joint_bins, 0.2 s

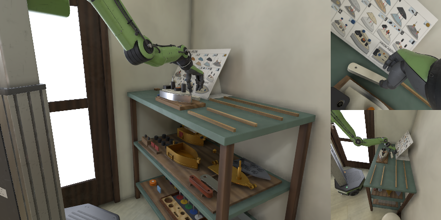R joints 24 19 68 -54 27, 622 -365 859, 8 -4 -100, 88 -47 9, 37, tips 15 21 124, 24 73 125, 6 73 125, -10 40 66. Torso joints 797. Base. Camera -476 -731 1050, 87 43 -26, 44 -90 -1

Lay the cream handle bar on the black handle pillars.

133 120 123 125 115 99 128 128 128 128 128 128 128 128 128 128 128 128 128 128 128 128
